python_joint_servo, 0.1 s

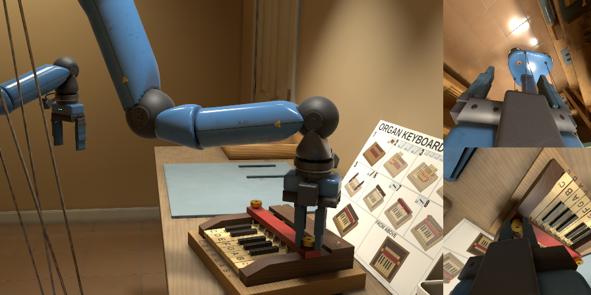R joints 74 15 85 0 -99 92, 199 -648 950, 0 0 -100, -23 97 0, 24. L joints 0 -13 123 0 -109 0, 344 216 985, 0 0 -100, 0 -100 0, 94. Torso joints 835. Base. Camera -578 -994 1300, 80 56 -21, 58 -82 2
right.servo_j([1.299, 0.258, 1.476, -0.004, -1.733, 1.608])
right.gripper.move(0.024)
left.servo_j([0.002, -0.232, 2.142, 0.000, -1.910, -0.002])
left.gripper.move(0.094)
torso.move(0.835)
base.move(0.000, 0.000, 0.000)

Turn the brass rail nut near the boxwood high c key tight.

right.servo_j([1.299, 0.259, 1.475, -0.004, -1.732, 1.669])
right.gripper.move(0.018)
